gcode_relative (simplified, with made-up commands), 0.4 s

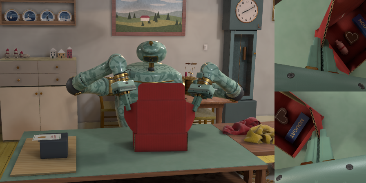R 607 -178 194, 31 22 -92, 67 -74 5, 2. L 625 114 184, 41 -48 -78, -79 -60 -5, 2. Base. Camera 2117 -384 545, -97 16 -18, 16 99 1

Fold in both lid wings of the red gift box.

T1 G91 G1 X-10.4 Y11.1 Z-2.4 A1.6 B-2.1 C-15.3 S2.8
T2 G91 G1 X-14.4 Y-10.8 Z-2.7 A-2.1 B-1.3 C16.0 S2.9
